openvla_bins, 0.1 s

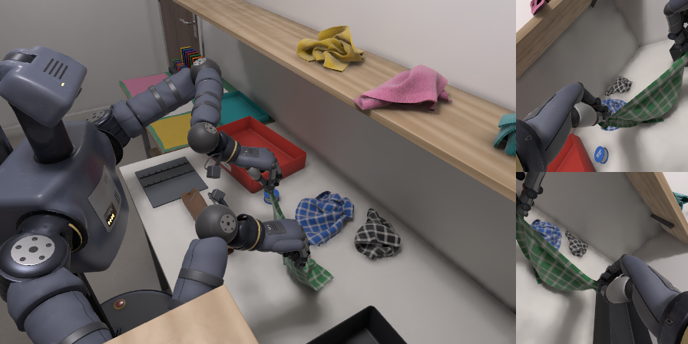R 71 178 723, 28 72 64, 90 -43 10, 0, tips 16 47 121, 18 57 126, 4 51 124, -13 48 122, -27 50 109. L 32 40 876, 31 70 64, -95 27 16, 0, tips 13 -42 125, 24 -46 124, 6 -51 127, -10 -43 56, -22 -42 51. Base. Camera 1588, 1 -78 -62

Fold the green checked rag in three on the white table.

128 128 128 128 128 128 0 128 128 128 128 128 128 128 128 128 128 128 128 128 128 128 128 128 128 128 128 128 0 128 128 128 128 128 128 128 128 128 128 128 128 128 128 128 128 128 128
